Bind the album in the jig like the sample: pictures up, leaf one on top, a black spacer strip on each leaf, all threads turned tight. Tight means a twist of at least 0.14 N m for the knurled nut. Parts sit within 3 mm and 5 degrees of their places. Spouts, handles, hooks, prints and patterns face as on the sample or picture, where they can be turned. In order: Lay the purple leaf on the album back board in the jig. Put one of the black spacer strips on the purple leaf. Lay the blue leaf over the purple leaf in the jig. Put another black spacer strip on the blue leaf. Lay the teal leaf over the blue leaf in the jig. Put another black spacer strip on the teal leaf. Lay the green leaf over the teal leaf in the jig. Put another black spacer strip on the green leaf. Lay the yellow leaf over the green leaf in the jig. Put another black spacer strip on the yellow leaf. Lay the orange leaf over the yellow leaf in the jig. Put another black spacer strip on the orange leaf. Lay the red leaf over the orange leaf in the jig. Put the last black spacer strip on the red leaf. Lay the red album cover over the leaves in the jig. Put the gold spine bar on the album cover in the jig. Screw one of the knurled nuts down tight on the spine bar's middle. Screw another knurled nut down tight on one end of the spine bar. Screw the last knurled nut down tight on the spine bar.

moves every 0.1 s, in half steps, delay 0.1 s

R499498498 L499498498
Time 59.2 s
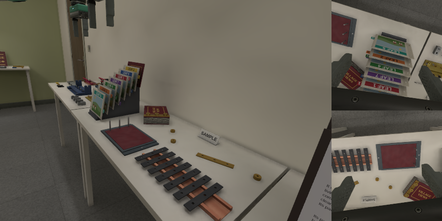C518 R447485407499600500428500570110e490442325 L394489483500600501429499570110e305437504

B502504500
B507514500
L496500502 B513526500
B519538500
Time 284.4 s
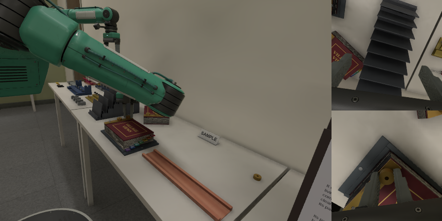C518 R456584465499600500600501491023e502536384 L421513516499600500429499570110e332461536

R498500496500604500500
R498500496500606500500
R498500496500606500500e488518497
R498500496500606500500e495506498
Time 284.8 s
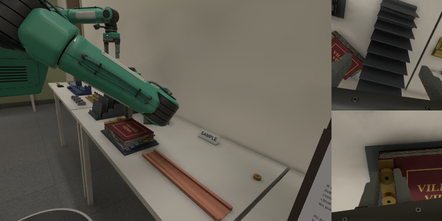C518 R456584465499600500564501423023e498544383 L421513516499600500429499570110e332461536

R498500496500606500500e498502501
R498500496500604500500e498504501
R498500496500606500500
R498500496500600500500
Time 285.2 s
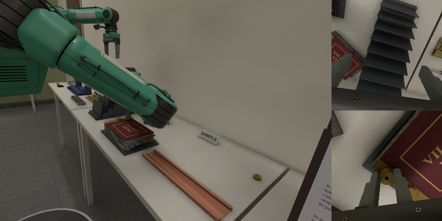C518 R456584465499600500481500402023e496546382 L421513516499600500429499570110e332461536

R498500496500560500500
R498500496500522500500
hold
hold
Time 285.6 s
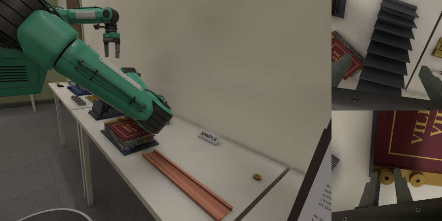C518 R456584465499600500446500416023e494549382 L421513516499600500429499570110e332461536

R498500496500500500510
R498500496500500500506
hold
hold
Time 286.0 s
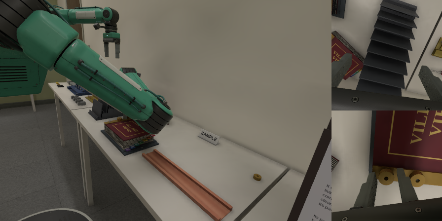C518 R456584465499600500446500416033e494549382 L421513516499600500429499570110e332461536

R499498498500492500500
R499498498500456500500
R501498497500416500500
R501498497500398500500
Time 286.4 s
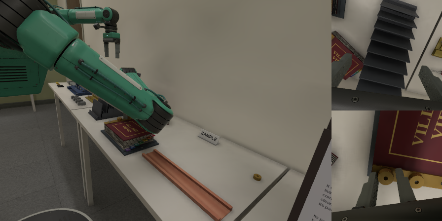C518 R455584465499600500458500409029e495548382 L421513516499600500429499570110e332461536

R501498497500396500500
R499498498500396500500
R499498498500398500500
R499498498501398502500
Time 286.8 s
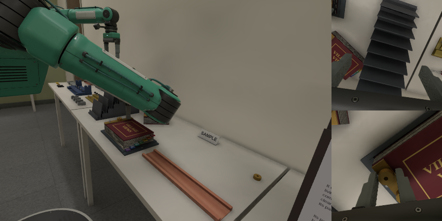C518 R456584465500600500534500406029e500540384 L421513516499600500429499570110e332461536

R499498498501396502500
R499498498500396500500
R499498498500396500500
R499498498500396500500
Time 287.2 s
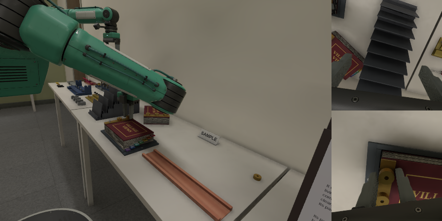C518 R455584465499600500590501457029e504532385 L421513516499600500429499570110e332461536

R499498498500396500500
R499498498500396500500
R500496500501396502500
R501498497501396502500
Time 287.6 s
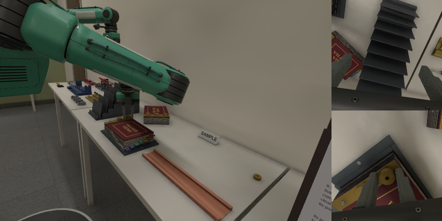C518 R455584465500600500594500533029e506526387 L421513516499600500429499570110e332461536

R501498497500396500500
R499498498500396500500
R499498498500396500500
R499498498500396500500
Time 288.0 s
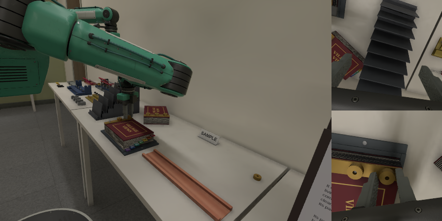C518 R456584465499600500543500590029e508520388 L421513516499600500429499570110e332461536

R499498498500396500500
R499498498500396500500
R499498498500396500500
R499498498500396500500
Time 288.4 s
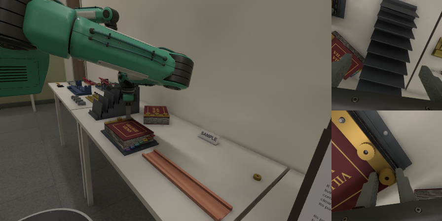C518 R456584465499600500467500594029e509514390 L421513516499600500429499570110e332461536

R499498498500396500500
R499498498500396500500
R499498498500396500500
R499498498500396500500
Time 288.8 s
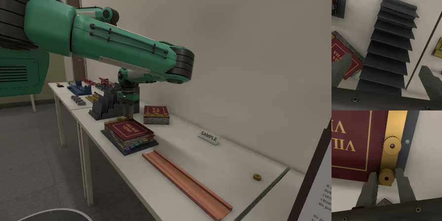C518 R456584465499600500410499543029e510509391 L421513516499600500429499570110e332461536

R499498498500404500500
R501498497500440500500
R499498498500478500500
hold
